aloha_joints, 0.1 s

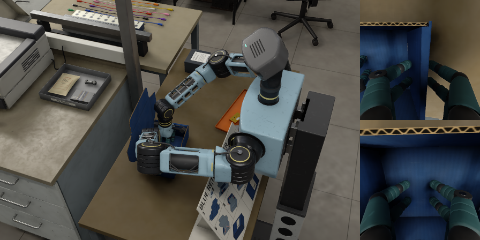R joints 68 23 -100 76 74 -68 -39, 488 -98 17, 0 0 -100, -12 99 0, 35, tips 18 -25 131, 19 25 131, -19 26 131, -19 -25 131. L joints 89 17 -126 85 94 -50 -16, 464 61 41, 1 -7 -100, -13 99 -7, 26, tips 19 20 129, 19 -23 130, -19 -22 130, -19 19 130. Torso joints 772. Base. Camera -106 1017 1491, 29 -62 -72, -92 -39 -4
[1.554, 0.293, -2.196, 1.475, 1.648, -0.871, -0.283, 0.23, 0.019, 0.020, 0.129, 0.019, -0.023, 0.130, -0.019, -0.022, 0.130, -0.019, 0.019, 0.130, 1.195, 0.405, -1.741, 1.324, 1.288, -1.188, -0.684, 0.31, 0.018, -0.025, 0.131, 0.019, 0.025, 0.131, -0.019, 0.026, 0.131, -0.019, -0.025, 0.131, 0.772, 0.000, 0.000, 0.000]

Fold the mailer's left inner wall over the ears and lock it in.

[1.534, 0.293, -2.179, 1.462, 1.624, -0.899, -0.279, 0.04, 0.019, 0.012, 0.128, 0.019, -0.011, 0.127, -0.019, -0.009, 0.127, -0.019, 0.007, 0.127, 1.181, 0.398, -1.747, 1.303, 1.285, -1.173, -0.696, 0.29, 0.018, -0.027, 0.131, 0.019, 0.022, 0.130, -0.019, 0.026, 0.131, -0.019, -0.025, 0.131, 0.775, 0.000, 0.000, 0.000]
